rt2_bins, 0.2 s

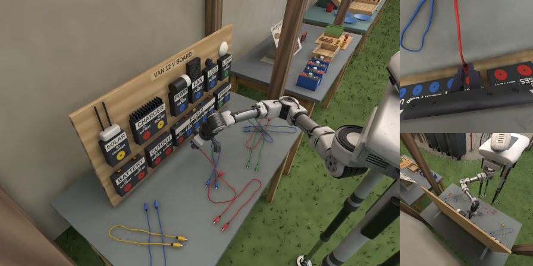R 813 103 110, 50 0 -87, -1 100 0, 12. Base. Camera 300 730 946, 44 -58 -68, -80 -60 -1

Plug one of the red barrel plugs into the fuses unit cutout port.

0 135 129 128 127 123 128 255 128 128 128
